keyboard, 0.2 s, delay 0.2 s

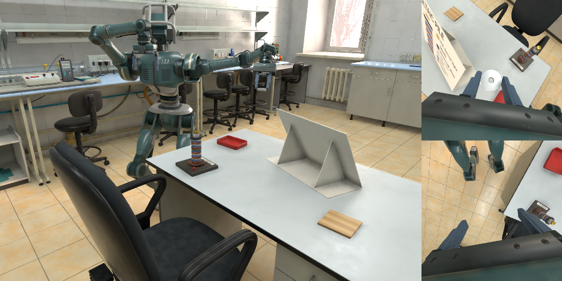R -342 188 1592, 0 100 0, 98 0 -20, 110. L 253 258 1451, -19 79 -58, -95 0 30, 45. Base. Camera 618, 0 35 94, 100 0 0

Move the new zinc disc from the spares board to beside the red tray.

L> x10 B 40 -6 5.1
